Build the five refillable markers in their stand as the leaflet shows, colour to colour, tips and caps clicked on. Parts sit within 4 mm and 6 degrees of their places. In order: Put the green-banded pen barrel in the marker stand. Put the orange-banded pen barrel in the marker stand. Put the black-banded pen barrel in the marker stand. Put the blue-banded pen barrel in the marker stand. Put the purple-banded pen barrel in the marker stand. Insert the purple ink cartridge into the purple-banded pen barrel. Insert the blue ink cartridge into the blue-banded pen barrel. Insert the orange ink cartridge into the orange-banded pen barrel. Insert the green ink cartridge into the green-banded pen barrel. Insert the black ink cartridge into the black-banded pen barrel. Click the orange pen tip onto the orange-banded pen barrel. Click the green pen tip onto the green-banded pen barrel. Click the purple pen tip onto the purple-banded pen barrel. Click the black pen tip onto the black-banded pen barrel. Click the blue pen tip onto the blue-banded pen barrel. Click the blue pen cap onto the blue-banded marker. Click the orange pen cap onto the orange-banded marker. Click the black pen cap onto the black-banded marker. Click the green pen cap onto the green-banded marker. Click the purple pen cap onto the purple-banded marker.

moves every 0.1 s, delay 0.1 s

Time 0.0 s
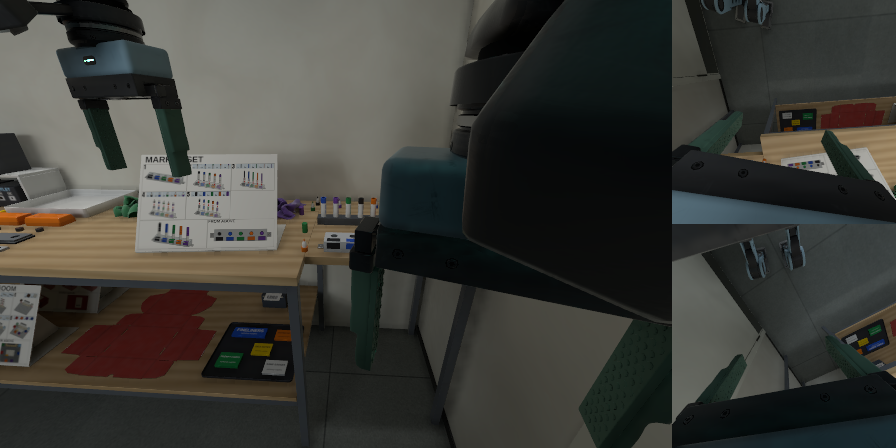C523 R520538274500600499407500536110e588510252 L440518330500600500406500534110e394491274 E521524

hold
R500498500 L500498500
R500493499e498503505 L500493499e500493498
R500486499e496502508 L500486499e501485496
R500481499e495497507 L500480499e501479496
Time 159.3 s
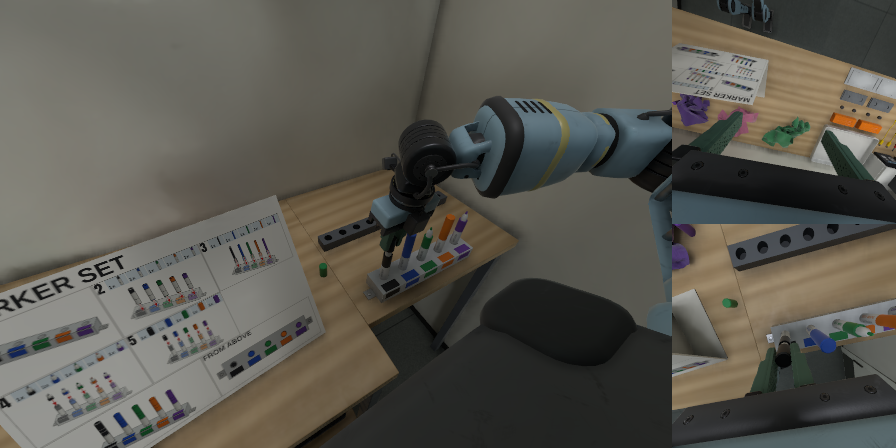C542 R528599338494599511588500548019e607534319 L374512256500600500415500448110e396484187 E469542

R499516501e497502502
R500510500e498500501
R501508500e501501500
R501499500e502500499
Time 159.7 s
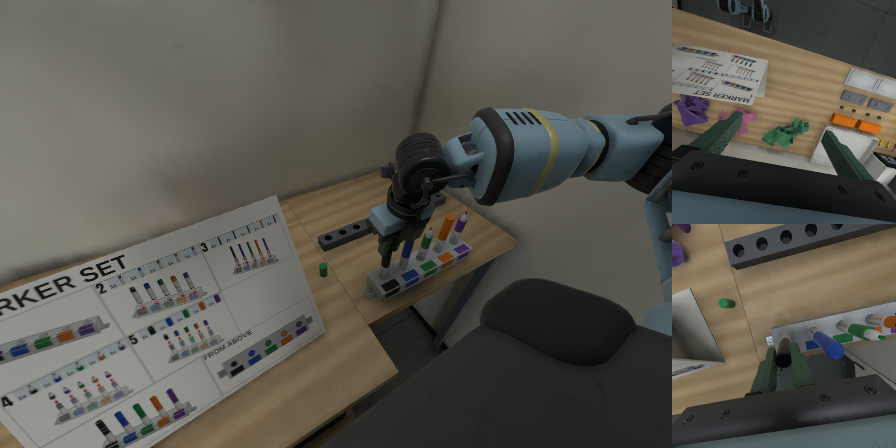C542 R528600338493599512588500548019e607534320 L374512256500600500415500448110e396484187 E469542

R502490500e502498498
R501488500e502496498
hold
R500498499500500500500
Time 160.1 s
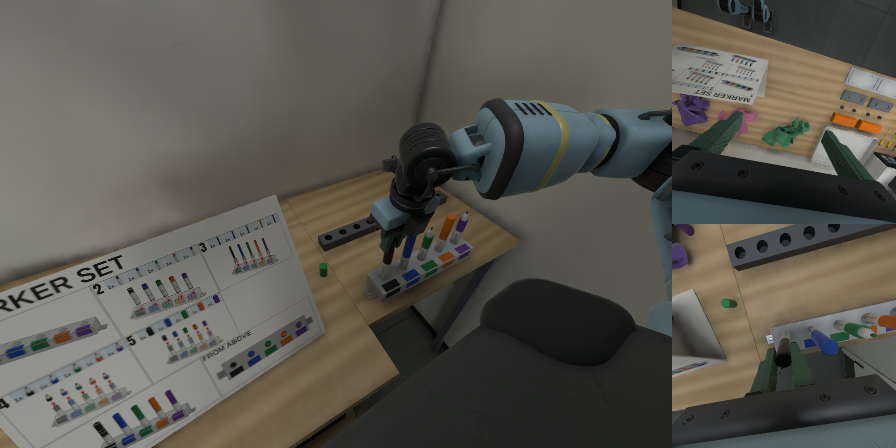C542 R528597338493599511588500548019e607533318 L375512256500600500415500448110e396484187 E469542

hold
hold
R500500500
R500501500
R500506500
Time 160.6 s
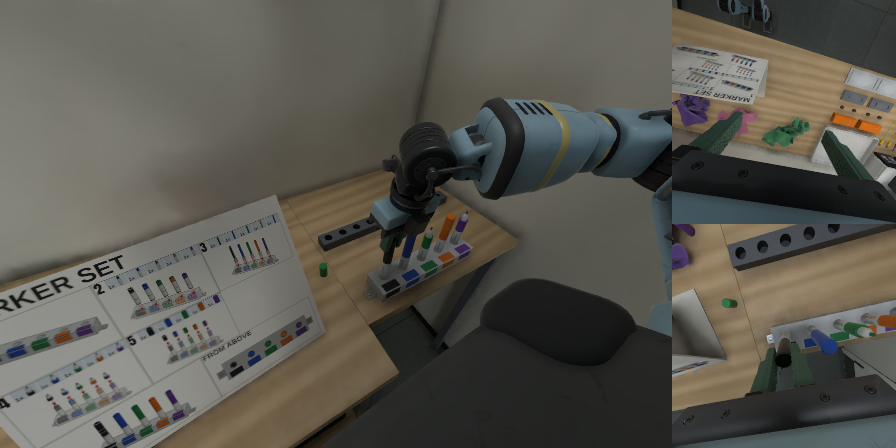C542 R528597338493599511588501548019e607533318 L375512256500600500415500448110e396484187 E469542

R500511500
R500508500
hold
hold
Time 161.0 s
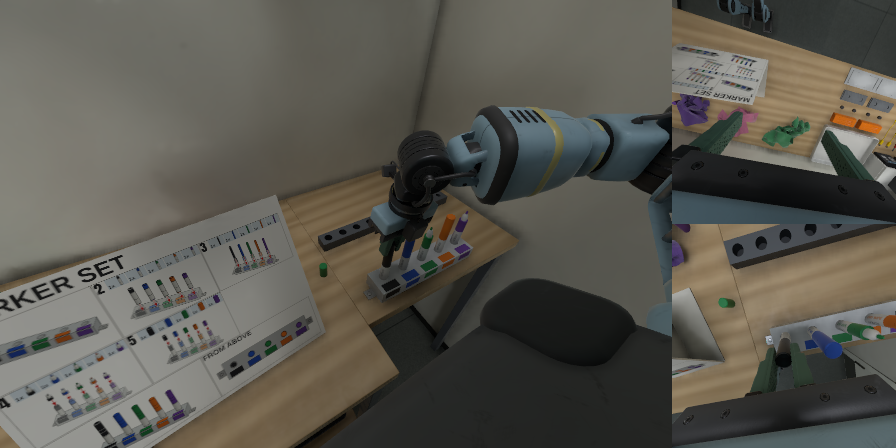C542 R528600337493599511588500548019e607534319 L375512256500600500415500448110e396484187 E469542

R500500500500500500515
hold
hold
hold
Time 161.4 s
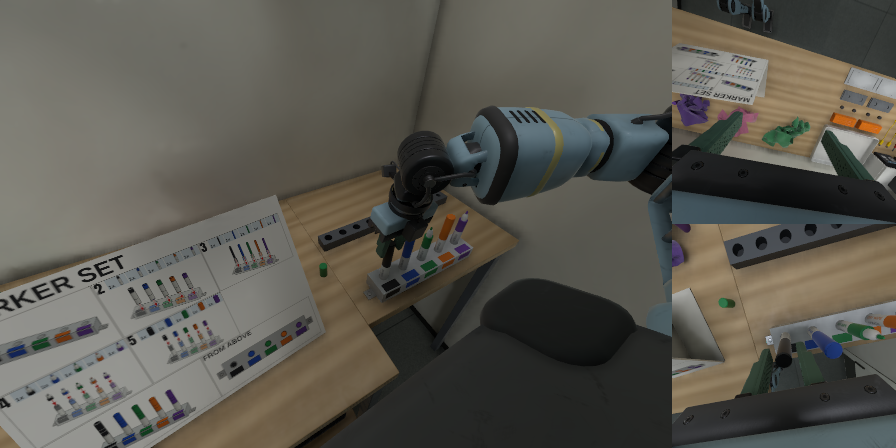C542 R528600338493599511588500548034e607534319 L375512256500600500415500448110e396484187 E469542

R500498500
R499489500
R497481503
R486488513498500499500
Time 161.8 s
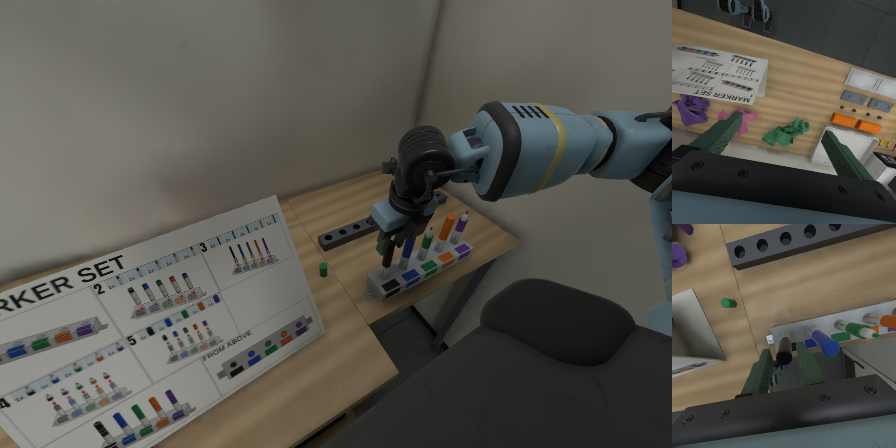C542 R528596338493599511588501548034e607533319 L375512256500600500415500448110e396484187 E469542

R473502522497500498500
R464516525496500498500e456493522
R461525521496500498500
R460529512497500498500
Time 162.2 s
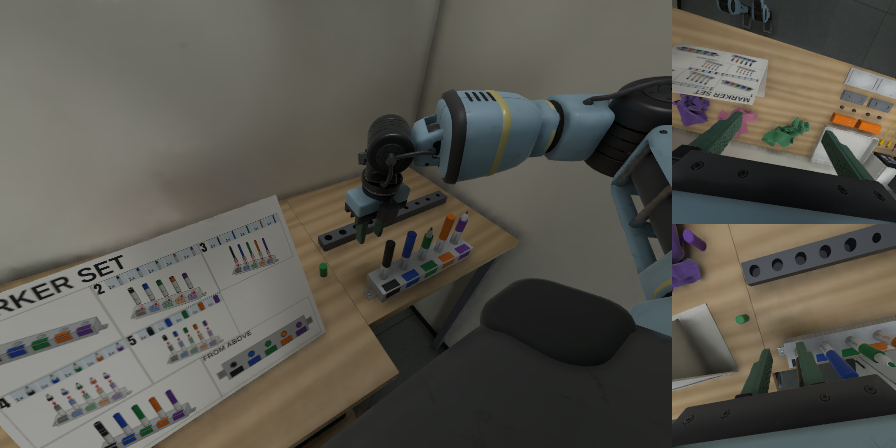C542 R516599346496600507588500548034e595530325 L375512256500600500415500448110e396484187 E469542

R458529502497500498500
R458528494496500498500
R462527490496500498500
R473523492
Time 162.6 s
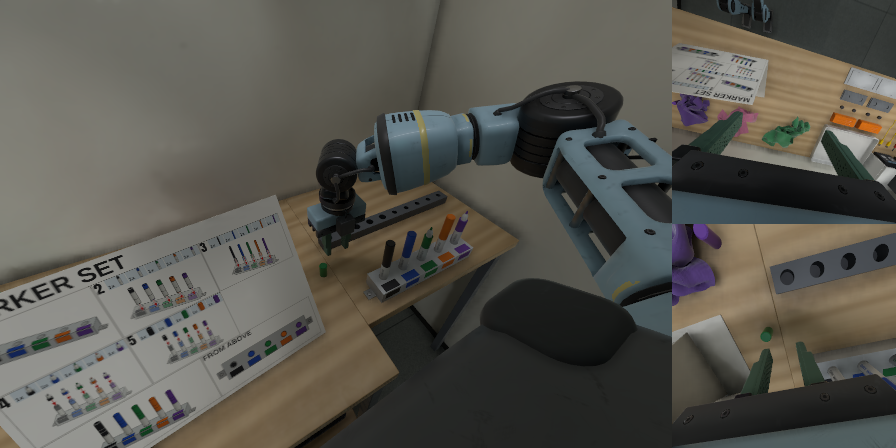C542 R499612347500600501588500548034e574534332 L375512256500600500415500448110e396484187 E469542

R485519495e483506502
R494511498
hold
R500500500
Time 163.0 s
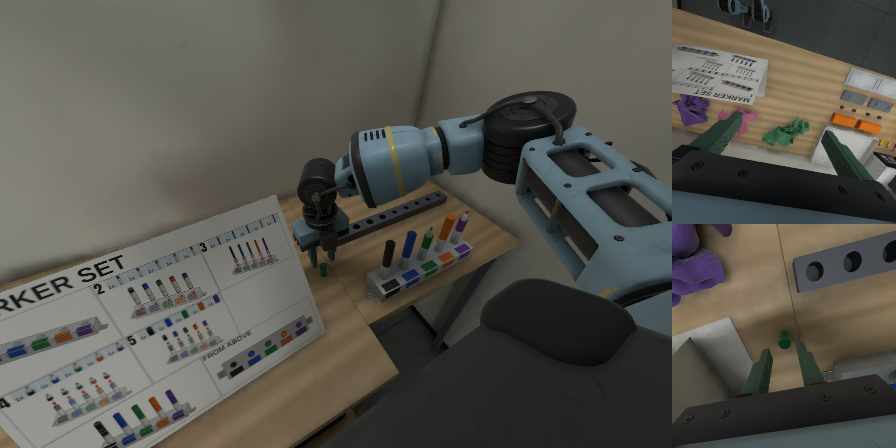C542 R493618345500600500588500548034e564537333 L375512256500600500415500448110e396484187 E469542

hold
R501502500
R501512501
R501522501
R500525501
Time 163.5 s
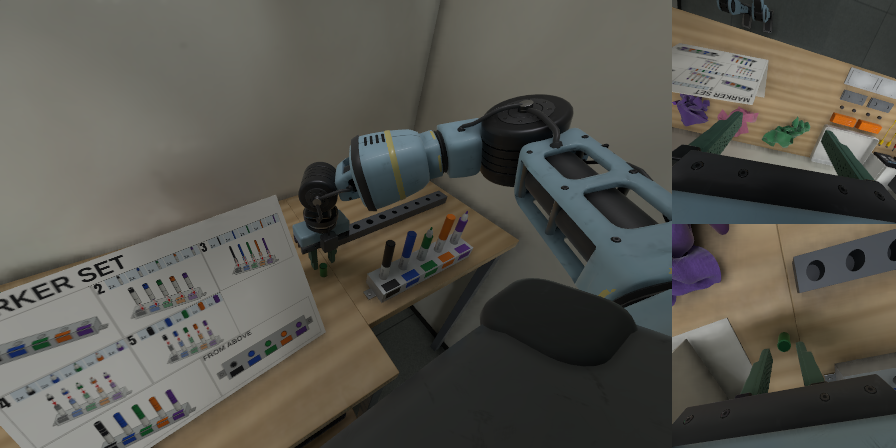C542 R493623345500600500588500548034e564539334 L375512256500600500415500448110e396484187 E469542

R500522501
R500513500
R500504500
hold
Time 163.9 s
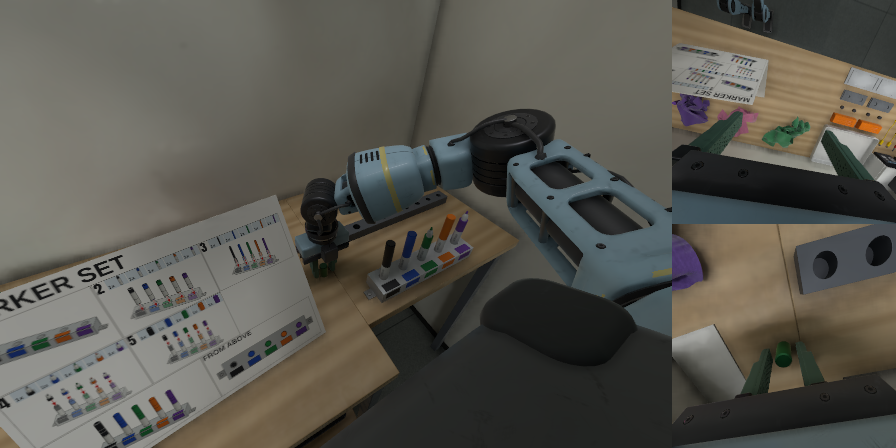C542 R493629345500600500588500548034e563543334 L375512256500600500415500448110e396484187 E469542

hold
R500500500500500500466
hold
hold
hold
